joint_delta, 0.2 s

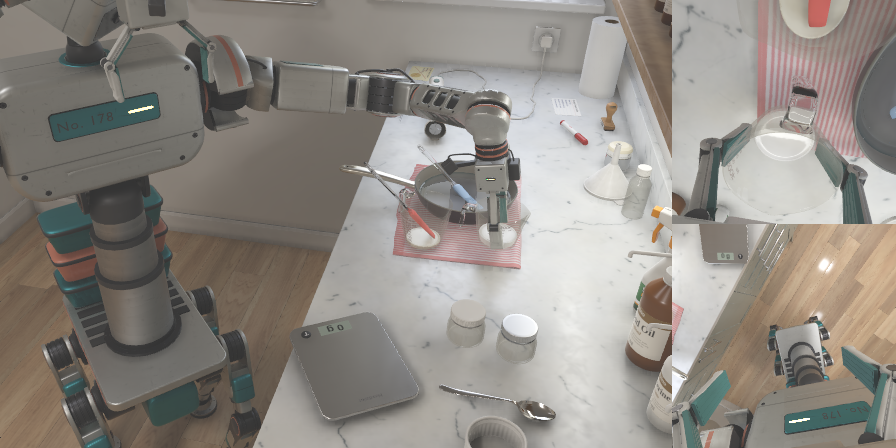R joints 142 -1 -83 75 -91 133 -143, 337 64 415, 0 0 -100, 0 -100 0, 144. L joints 70 67 -52 76 -152 118 5, 590 648 62, 16 13 -98, -66 75 0, 98. Torso joints 274. Camera 1398 -251 859, -71 43 -56, 53 85 0

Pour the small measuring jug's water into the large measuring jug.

R499501500501500500501500 L561474444458472530598490
